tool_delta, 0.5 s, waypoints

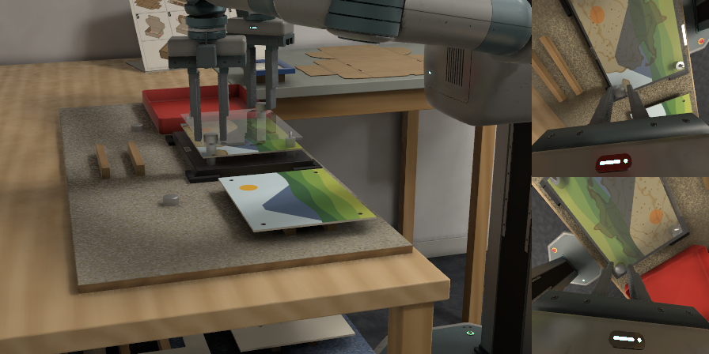R -14 366 1606, 1 100 0, -88 1 48, 32. L -100 367 1372, 0 100 0, 100 0 0, 32. Base. Camera 452, 0 31 95, 100 1 0

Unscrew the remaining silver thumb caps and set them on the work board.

R500500500500501646500 L499500500500500646500 B500500500
